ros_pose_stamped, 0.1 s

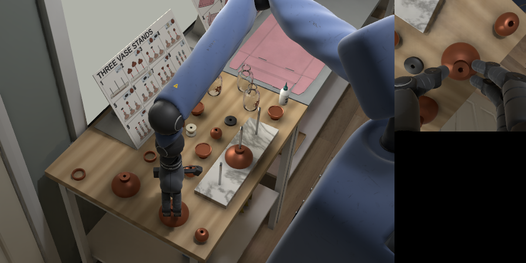R 556 98 70, 0 -1 -100, -74 67 0, 38, tips 0 -31 177, 15 29 179, -15 29 178. Base. Camera -178 660 1399, 50 -45 -74, -66 -75 1
pose: {position: {x: 0.5558, y: 0.0981, z: 0.0700}, orientation: {x: 0.407, y: -0.914, z: 0.003, w: 0.002}}
gripper: {position: 0.0377}
thumb: {thumb_x: 0.0000, thumb_y: -0.0310, thumb_z: 0.1766}
index: {index_x: 0.0152, index_y: 0.0292, index_z: 0.1786}
middle: {middle_x: -0.0152, middle_y: 0.0292, middle_z: 0.1778}
base: {forward: 0.0000, left: 0.0000, turn_left: 0.000}

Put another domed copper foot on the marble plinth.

pose: {position: {x: 0.5559, y: 0.0979, z: 0.0607}, orientation: {x: 0.406, y: -0.914, z: 0.003, w: 0.000}}
gripper: {position: 0.0381}
thumb: {thumb_x: 0.0000, thumb_y: -0.0311, thumb_z: 0.1767}
index: {index_x: 0.0152, index_y: 0.0293, index_z: 0.1785}
middle: {middle_x: -0.0152, middle_y: 0.0286, middle_z: 0.1777}
base: {forward: 0.0000, left: -0.0001, turn_left: 0.000}
